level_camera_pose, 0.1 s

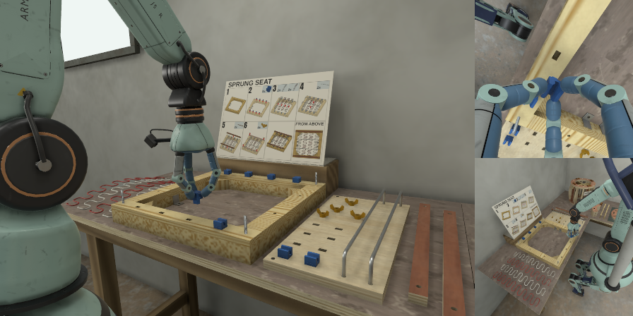R -99 183 625, 1 100 0, 57 0 82, 19, tips 0 -17 145, 15 8 146, -16 9 146. Base. Camera 283, -1 18 98, 100 4 0
R475546406501600500557500582019t500500500i500500500m500500500 B500500500

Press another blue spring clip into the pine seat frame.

R470551408500600500557500582004t500512494i481491490m519491490
